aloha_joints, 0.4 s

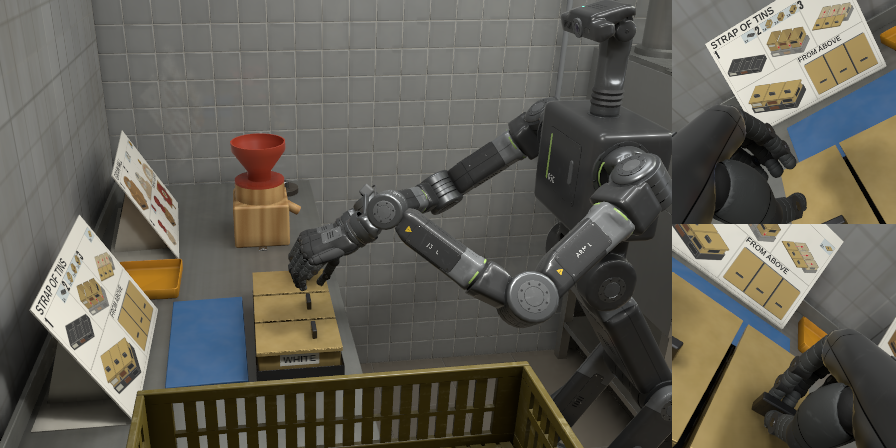R joints 48 15 -52 79 2 -63 54, 642 -77 111, 34 0 -94, 94 -3 34, 6, tips 15 34 124, 21 54 126, 5 56 125, -12 50 121, -27 52 109. L joints 53 22 -32 84 29 -73 33, 645 161 224, 19 -19 -96, -98 -3 -19, 22, tips 15 -28 125, 21 -65 125, 4 -65 125, -13 -66 121, -27 -68 109. Torso joints 380. Base. Camera 760 1406 900, -12 -91 -41, -99 13 1
[0.932, 0.385, -0.557, 1.464, 0.508, -1.279, 0.580, 0.23, 0.015, -0.028, 0.125, 0.021, -0.065, 0.125, 0.004, -0.065, 0.125, -0.013, -0.066, 0.121, -0.027, -0.068, 0.109, 0.841, 0.262, -0.914, 1.378, 0.028, -1.093, 0.946, 0.06, 0.015, 0.034, 0.124, 0.021, 0.054, 0.126, 0.005, 0.056, 0.125, -0.012, 0.050, 0.121, -0.027, 0.052, 0.109, 0.380, 0.000, 0.000, 0.000]

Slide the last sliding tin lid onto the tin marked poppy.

[0.935, 0.393, -0.551, 1.489, 0.514, -1.305, 0.586, 0.23, 0.015, -0.028, 0.125, 0.021, -0.065, 0.125, 0.004, -0.065, 0.125, -0.012, -0.066, 0.121, -0.027, -0.068, 0.109, 0.843, 0.260, -0.914, 1.367, 0.022, -1.082, 0.949, 0.00, 0.016, 0.038, 0.123, 0.021, 0.052, 0.125, 0.005, 0.055, 0.124, -0.012, 0.050, 0.121, -0.027, 0.052, 0.109, 0.380, 0.000, 0.000, 0.000]
